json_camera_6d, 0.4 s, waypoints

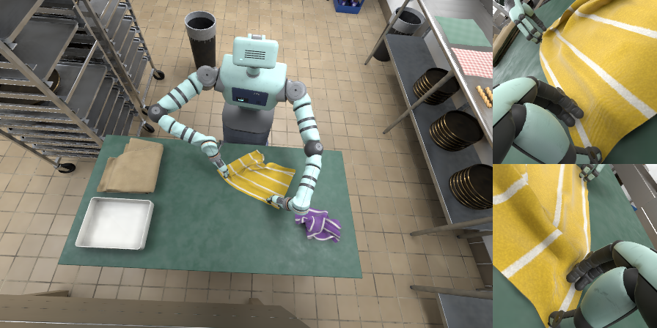R -130 45 1227, -7 43 90, 61 73 -30, 36, tips 12 15 105, 18 63 105, 3 64 105. L 153 209 1170, -7 43 90, 89 43 -14, 36, tips 13 -15 104, 18 -63 105, 3 -63 105. Base. Camera 1147, 7 -43 -90
{"right": {"position": [-0.130, 0.045, 1.227], "rotation": [0.787, -0.530, 0.316, 0.613, 0.730, -0.302], "gripper": 0.036, "thumb": [0.012, 0.015, 0.105], "index": [0.018, 0.063, 0.105], "middle": [0.003, 0.064, 0.105]}, "left": {"position": [0.153, 0.209, 1.170], "rotation": [0.451, -0.791, 0.413, 0.890, 0.435, -0.138], "gripper": 0.036, "thumb": [0.013, -0.015, 0.104], "index": [0.018, -0.063, 0.105], "middle": [0.003, -0.063, 0.105]}, "base": [0.000, 0.000, 0.000]}

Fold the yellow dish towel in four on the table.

{"right": {"position": [-0.127, 0.049, 1.228], "rotation": [0.787, -0.531, 0.315, 0.614, 0.726, -0.309], "gripper": 0.023, "thumb": [0.013, 0.021, 0.105], "index": [0.018, 0.055, 0.105], "middle": [0.003, 0.056, 0.105]}, "left": {"position": [0.149, 0.208, 1.173], "rotation": [0.451, -0.792, 0.412, 0.890, 0.434, -0.140], "gripper": 0.024, "thumb": [0.013, -0.021, 0.104], "index": [0.018, -0.056, 0.105], "middle": [0.003, -0.057, 0.105]}, "base": [0.000, 0.000, 0.000]}
